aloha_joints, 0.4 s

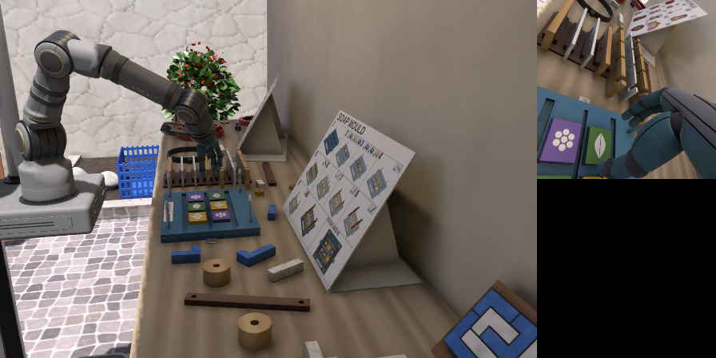R joints 57 29 40 96 22 57 -92, 484 -79 107, -1 0 -100, 51 86 -1, 56, tips 12 5 105, 18 73 105, 3 73 105. Torso joints 533. Base. Camera 420 -1305 490, 17 93 -32, 98 -18 0
[0.987, 0.500, 0.698, 1.684, 0.381, 0.989, -1.606, 0.69, 0.012, 0.005, 0.105, 0.018, 0.073, 0.105, 0.003, 0.073, 0.105, 0.533, 0.000, 0.000, 0.000]

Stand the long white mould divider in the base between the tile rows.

[0.789, 0.344, 0.689, 1.860, 0.459, 0.622, -1.184, 0.69, 0.012, 0.005, 0.105, 0.018, 0.073, 0.105, 0.003, 0.073, 0.105, 0.533, 0.000, 0.000, 0.000]
